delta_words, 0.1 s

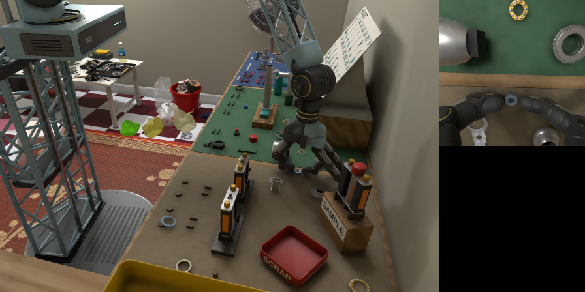R 236 587 782, 0 100 0, 96 0 -28, 20, tips 0 -23 158, 30 124 157, 0 21 160, -30 123 158. Base. Camera 1359, 0 54 84, 100 0 0

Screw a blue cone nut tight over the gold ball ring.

R left 1 up 1 tipaway 0 close 3t500502500i500500500m500498500r500502499 B500500500
